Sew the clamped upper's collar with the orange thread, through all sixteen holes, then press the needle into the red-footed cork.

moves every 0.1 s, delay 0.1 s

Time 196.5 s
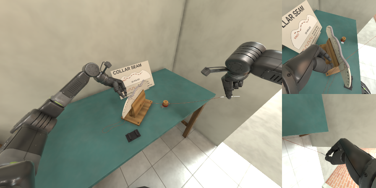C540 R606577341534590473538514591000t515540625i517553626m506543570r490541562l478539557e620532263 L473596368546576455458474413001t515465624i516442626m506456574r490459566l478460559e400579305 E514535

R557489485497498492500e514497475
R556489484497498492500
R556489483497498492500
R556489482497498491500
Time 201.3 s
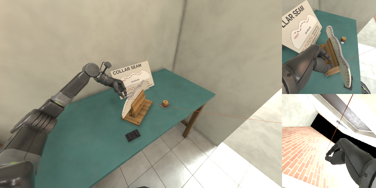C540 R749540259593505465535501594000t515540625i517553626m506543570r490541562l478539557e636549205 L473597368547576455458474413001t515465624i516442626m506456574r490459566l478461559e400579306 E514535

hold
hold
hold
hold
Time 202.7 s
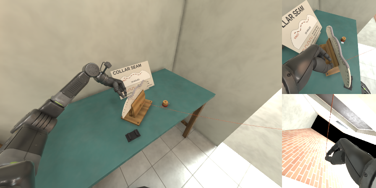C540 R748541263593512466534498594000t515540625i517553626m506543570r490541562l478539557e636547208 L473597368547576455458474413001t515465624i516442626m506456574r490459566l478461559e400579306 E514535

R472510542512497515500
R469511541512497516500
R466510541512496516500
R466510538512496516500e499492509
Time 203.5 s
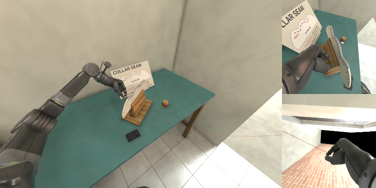C540 R723552296580559486530482594000t515540625i517553626m506543570r490541562l478539557e636543215 L473597368547576455458474413001t515465624i516442626m506456574r490459566l478460559e400579306 E514535

R460509532510495517500
R459509532510495518500
R458510530510495518500
R457510530509495518500
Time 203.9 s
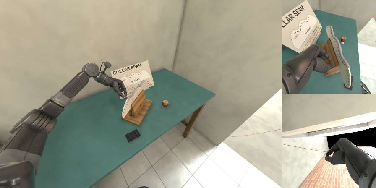C540 R706557309564577500529476593000t515540625i517553626m506543570r490541562l478539557e636542218 L473597368547576455458474413001t515465624i516442626m506456574r490459566l478461559e400579306 E514535

R457511528508496518500e499496507
R457511527508496519500e499496506
R456512526508496519500e499498505
R456513525508496519500
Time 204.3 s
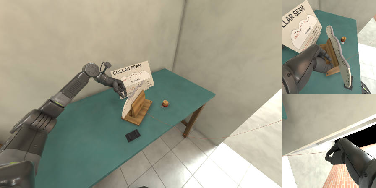C540 R689563322542590513530473591000t515540625i517553626m506543570r490541562l478539557e636541221 L473597368547576455458474413001t515465624i516442626m506456574r490459566l478460559e400579306 E514535

R456514524508496519500
R457513523507496519500
R456513522507496519500
R455513521507496519500
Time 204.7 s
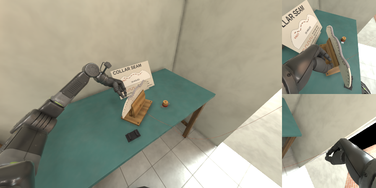C540 R671569332517596524533472590000t515540625i517553626m506543570r490541562l478539557e636542223 L473597368547576455458474413001t515465624i516442626m506456574r490459566l478460559e400579306 E514535

R455514520507497519500
R455513519506497519500e500503507
R454513519505497520500e500502508
R454513518505497520500e499502509
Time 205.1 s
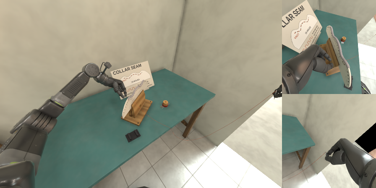C540 R652575341491594532536473589000t515540625i517553626m506543570r490541562l478539557e636544226 L473597368547576455458474413001t515465624i516442626m506456574r490459566l478460559e400579306 E514535

R453514517505498520500e499506508
R452512516505498520500e499505509
R451512515505498520500
R452511515505498520500
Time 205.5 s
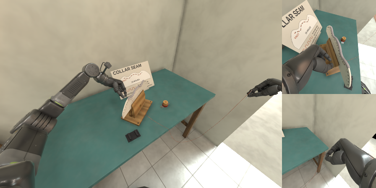C540 R632581348464586538540478589000t515540625i517553626m506543570r490541562l478539557e636546229 L473597368547576455458474413001t515465624i516442626m506456574r490459566l478460559e400579306 E514535

R451512514504498520500
R450512513504498520500
R450511512504499520500e497507515
R450511511503499520500
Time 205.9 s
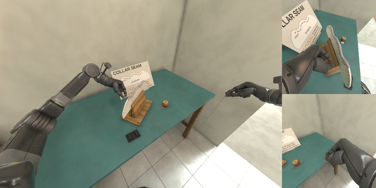C540 R612585354442570541543484589000t515540625i517553626m506543570r490541562l478539557e635549234 L473597368547576455458474413001t515465624i516442626m506456574r490459566l478460559e400579305 E514535

R449511510503499520500
R448512509503499520500
R447511509503500520500
R446510508503500521500
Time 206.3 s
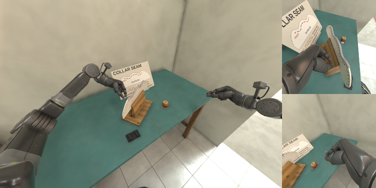C540 R591590359424550542545493589000t515540625i517553626m506543570r490541562l478539557e634554240 L473597368547576455458474413001t515465624i516442626m506456574r490459566l478460559e400579306 E514535

R446510507503500521500
R445510506503500520500
R443508505503500520500e487520526
R443508503502501520500e485524526
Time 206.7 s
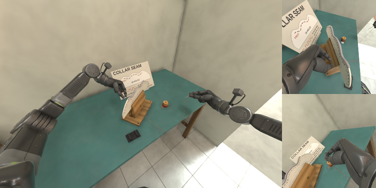C540 R569593362414525544546503589000t515540625i517553626m506543570r490541562l478539557e630560249 L473597368547576455458474413001t515465624i516442626m506456574r490459566l478460559e400579305 E514535

R442508501502501521500e482528526
R443505500502501520500
R442505498502501520500
R442505496502502520500
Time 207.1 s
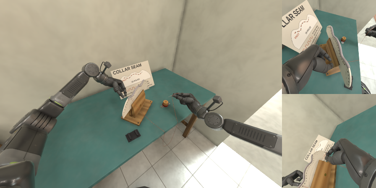C540 R546594362411499545545514588000t515540625i517553626m506543570r490541562l478539557e623569259 L473597368547576455458474413001t515465624i516442626m506456574r490459566l478461559e400579305 E514535

R441505494502503521500
R442504492501504520500e464535522
R442503489500504520500e460534521
R443502487500504520500e457534518
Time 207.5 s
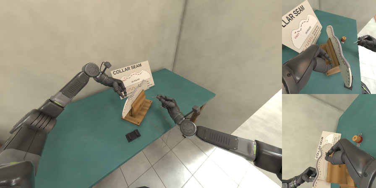C540 R522596360417474549543525587000t515540625i517553626m506543570r490541562l478539557e611583268 L473597368547576455458474413001t515465624i516442626m506456574r490459566l478461559e400579305 E514535

R448502486499504518500
R456501487499504515500
R470499490499503510500
R481499493499502506500
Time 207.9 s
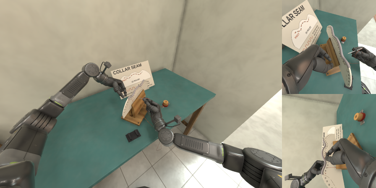C540 R503596356428456553541535584000t515540625i517553626m506543570r490541562l478539557e595596274 L473597368547576455458474413001t515465624i516442626m506456574r490459566l478460559e400579305 E514535

R491499496
R497499498500500501500
hold
hold
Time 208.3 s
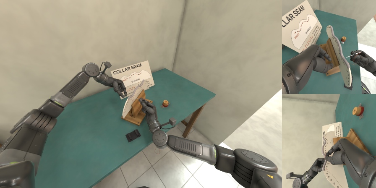C540 R500596355430454555540538583000t515540625i517553626m506543570r490541562l478539557e589599275 L473597368547576455458474413001t515465624i516442626m506456574r490459566l478461559e400579305 E514535

hold
hold
R501499498
R503499499
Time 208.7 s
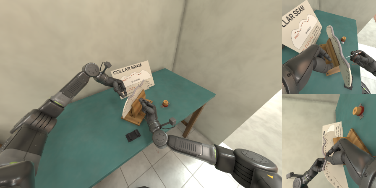C540 R500596355430454554540537584000t515540625i517553626m506543570r490541562l478539557e589599275 L473597368547576455458474413001t515465624i516442626m506456574r490459566l478460559e400579305 E514535

hold
R503499499
hold
hold
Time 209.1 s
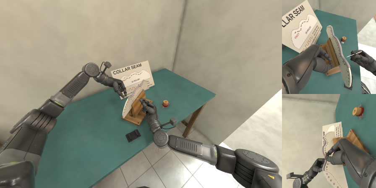C540 R500596355430454554540537584000t515540625i517553626m506543570r490541562l478539557e590599274 L473597368547576455458474413001t515465624i516442626m506456574r490459566l478460559e400579305 E514535

hold
hold
hold
hold
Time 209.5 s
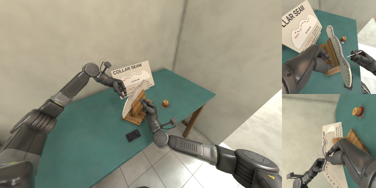C540 R500596355430454554540537584000t515540625i517553626m506543570r490541562l478539557e590599274 L473597368547576455458474413001t515465624i516442626m506456574r490459566l478461559e400579305 E514535

hold
hold
hold
hold
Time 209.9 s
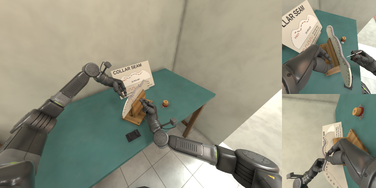C540 R500596355430454554540537584000t515540625i517553626m506543570r490541562l478539557e590599274 L473597368547576455458474413001t515465624i516442626m506456574r490459566l478460559e400579305 E514535

hold
hold
hold
hold
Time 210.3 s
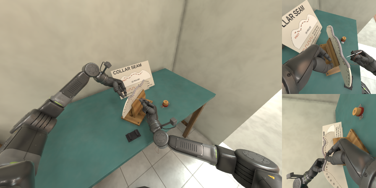C540 R500596355430454554540537584000t515540625i517553626m506543570r490541562l478539557e590599274 L473597368547576455458474413001t515465624i516442626m506456574r490459566l478460559e400579305 E514535

hold
hold
hold
hold
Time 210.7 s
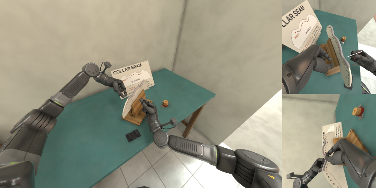C540 R500596355430454554540537584000t515540625i517553626m506543570r490541562l478539557e590599274 L473597368547576455458474413001t515465624i516442626m506456574r490459566l478461559e400579305 E514535

hold
hold
hold
hold
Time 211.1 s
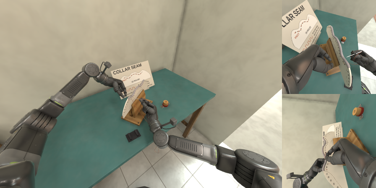C540 R500596355430454554540537584000t515540625i517553626m506543570r490541562l478539557e590599274 L473597368547576455458474413001t515465624i516442626m506456574r490459566l478461559e400579305 E514535

hold
hold
hold
hold
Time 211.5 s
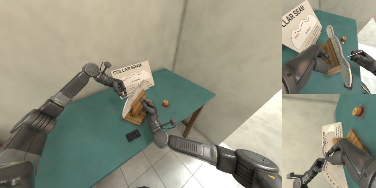C540 R500596355430454554540537584000t515540625i517553626m506543570r490541562l478539557e590599274 L473597368547576455458474413001t515465624i516442626m506456574r490459566l478460559e400579305 E514535

hold
hold
hold
hold
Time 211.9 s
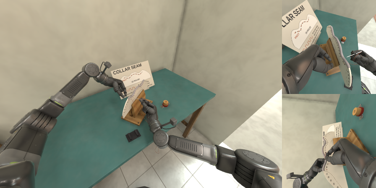C540 R500596355430454554540537584000t515540625i517553626m506543570r490541562l478539557e590599274 L473597368547576455458474413001t515465624i516442626m506456574r490459566l478460559e400579305 E514535

hold
hold
hold
hold
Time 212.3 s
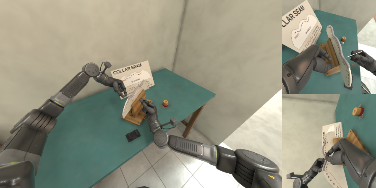C540 R500596355430454554540537584000t515540625i517553626m506543570r490541562l478539557e590599274 L473597368547576455458474413001t515465624i516442626m506456574r490459566l478460559e400579305 E514535

hold
hold
hold
hold
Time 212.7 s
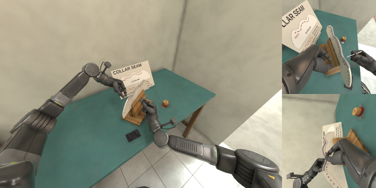C540 R500596355430454554540537584000t515540625i517553626m506543570r490541562l478539557e590599274 L473597368547576455458474413001t515465624i516442626m506456574r490459566l478460559e400579305 E514535

hold
hold
hold
hold
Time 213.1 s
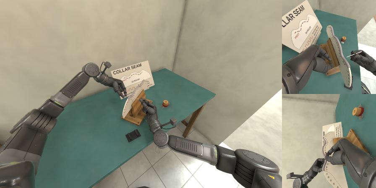C540 R500596355430454554540537584000t515540625i517553626m506543570r490541562l478539557e590599274 L473597368547576455458474413001t515465624i516442626m506456574r490459566l478460559e400579305 E514535

hold
hold
hold
hold
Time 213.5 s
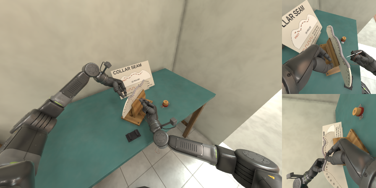C540 R500596355430454554540537584000t515540625i517553626m506543570r490541562l478539557e590599274 L473597368547576455458474413001t515465624i516442626m506456574r490459566l478461559e400579305 E514535

hold
hold
hold
hold
hold
